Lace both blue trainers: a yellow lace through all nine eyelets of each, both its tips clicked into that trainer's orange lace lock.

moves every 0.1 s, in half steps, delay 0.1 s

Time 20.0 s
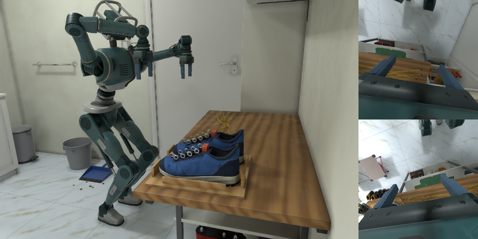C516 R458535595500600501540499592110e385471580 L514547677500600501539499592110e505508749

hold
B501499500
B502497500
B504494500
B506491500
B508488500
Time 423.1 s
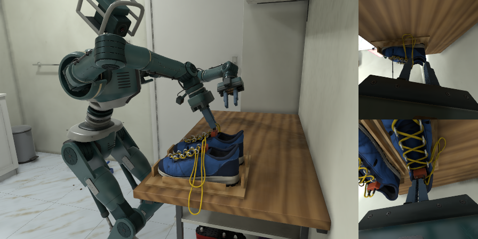C516 R530568482543588481542499591004e453500445 L555561534489564424586468461031e524543638

hold
hold
R498510500
hold
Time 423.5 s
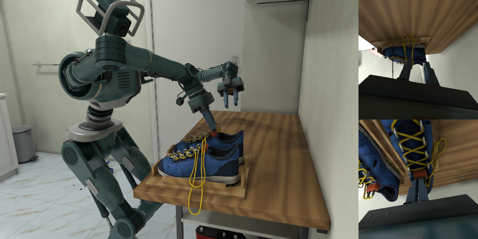C516 R530569482543588482542499591004e453500445 L555561534489564424586468461031e524543638

hold
R498502500
R500498502
R500496502
hold
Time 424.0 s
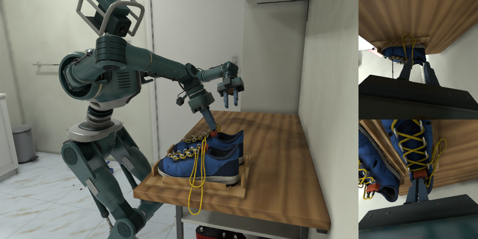C516 R530569482542589482542499591004e453500445 L555561534489564424586468461031e524543638

hold
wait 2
R500500500
R500502498500500500510
R500502498500500500505
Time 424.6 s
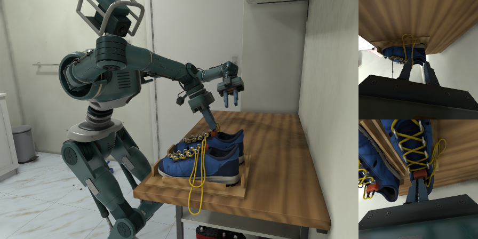C516 R530569482542589482542499591004e453500445 L555561534489564424586468461031e524543638

hold
hold
hold
hold
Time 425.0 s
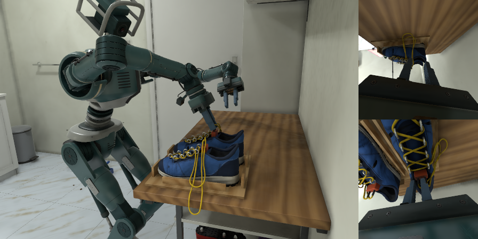C516 R530569482542589482542499591014e453500445 L555561534489564424586468461031e524543638

hold
hold
R500500502
R496496502
R492492503
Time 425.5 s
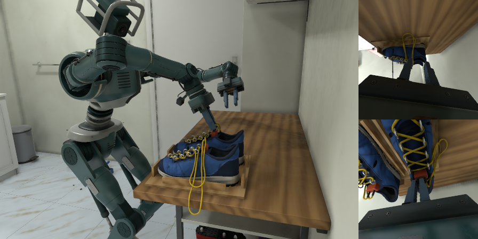C516 R530569482542589482542499591008e453500445 L555561534489564424586468461031e524543638

R484486505
R477482510e488482497
R471476514e486478497
R467472514500502500532e482478495
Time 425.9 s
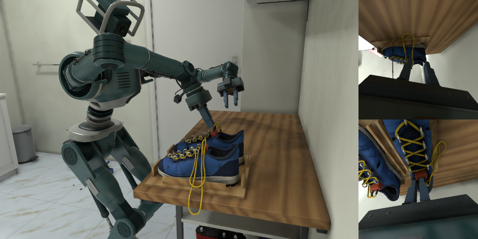C516 R527567483542589482542499591008e451498444 L555561534489564424586468461031e524543638

R463462509e475478492
R460452503500500500540e467474490 L498498502500500500540
R454446495500500500540 L492492507500500500540
R447446486500500500540 L483484515500500500540
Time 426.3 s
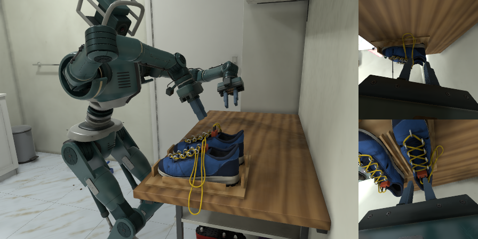C516 R518557486542589482542498591034e444492442 L555561534489564424586468461037e523543639

R438448468500500500540 L468468532500500500538
R430452451500500502532 L453454545
R428456445 L448448552
R432458447 L449450550
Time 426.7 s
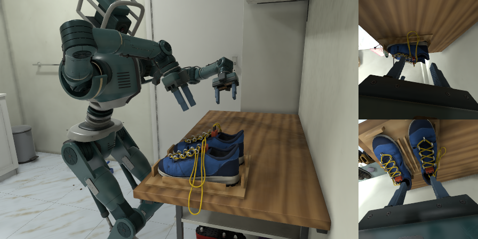C516 R506548480542589482542498591065e431491437 L549555540489564424586468461069e521540646

R447468458 L461462539
R466480472 L474474526
R485492485 L489488511
hold
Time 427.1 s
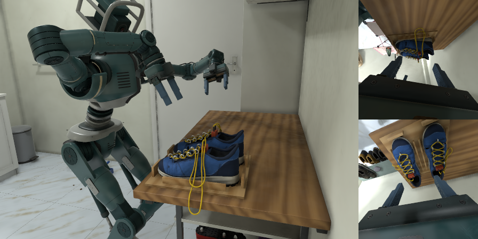C516 R495541471542589483542498591079e416494432 L540547548489564424587468461080e516536654

L500500500
hold
hold
hold
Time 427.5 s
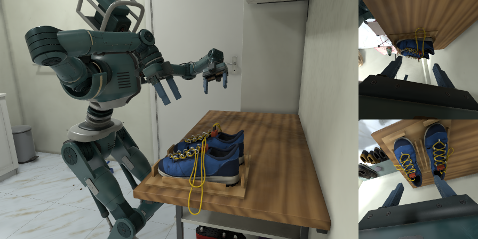C516 R494541471542589482542498591079e415494432 L540546549489564424586468461080e516536655

hold
hold
hold
hold
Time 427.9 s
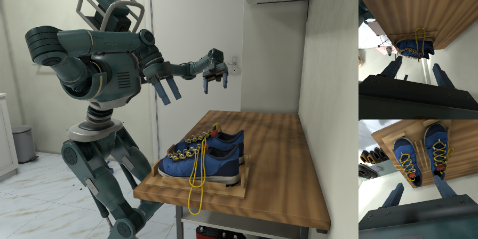C516 R494541471542589482542498591079e415494432 L540546549489564424586468461080e516536655

done
